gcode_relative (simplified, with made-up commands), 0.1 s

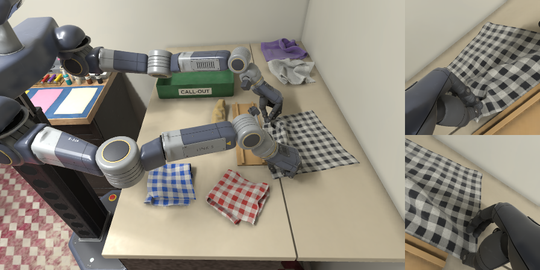R 782 -143 17, 2 14 -99, 100 -1 2, 29, tips 15 25 124, 24 69 125, 6 69 125, -9 40 66, -21 39 60. L 773 64 41, -2 -12 -99, -99 14 0, 0, tips 14 -41 125, 23 -46 124, 6 -52 126, -10 -43 56, -22 -42 51. Base. Camera 602 -631 641, -8 71 -70, 100 4 -7

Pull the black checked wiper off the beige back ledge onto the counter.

T1 G91 G1 X-0.7 Y-0.3 Z0.0
